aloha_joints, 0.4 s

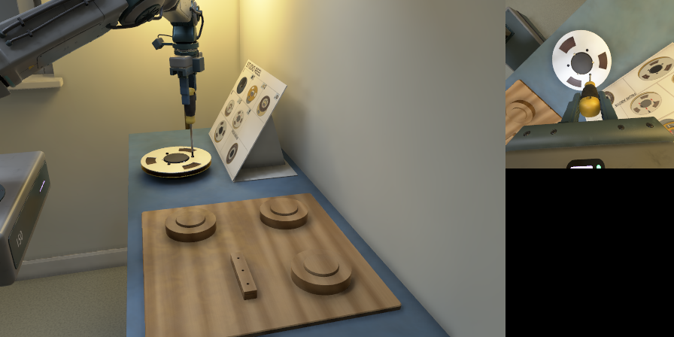R joints -20 64 60 66 -53 76 -73, 506 472 1017, 1 0 -100, 54 84 1, 31. Torso joints 600. Base. Camera 378 -727 1320, 23 89 -40, 97 -25 0
[-0.342, 1.120, 1.046, 1.146, -0.933, 1.331, -1.281, 0.28, 0.600, 0.000, 0.000, 0.000]

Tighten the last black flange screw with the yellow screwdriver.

[-0.392, 1.067, 0.909, 1.148, -0.815, 1.272, -0.456, 0.20, 0.599, 0.000, 0.000, 0.000]
